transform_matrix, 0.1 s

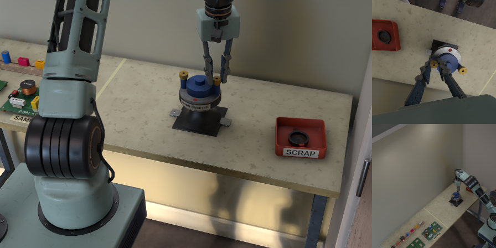R 566 -124 158, 0 0 -100, -47 88 0, 23. Base. Camera -527 -402 944, 72 24 -64, 30 -95 -2
matrix: -0.881 -0.473 0.004 0.566 -0.473 0.881 0.004 -0.124 -0.006 0.002 -1.000 0.158; gripper: 0.023
base: 0.000 0.000 0.000

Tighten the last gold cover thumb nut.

matrix: -0.885 -0.466 0.004 0.566 -0.466 0.885 0.005 -0.124 -0.006 0.002 -1.000 0.159; gripper: 0.038
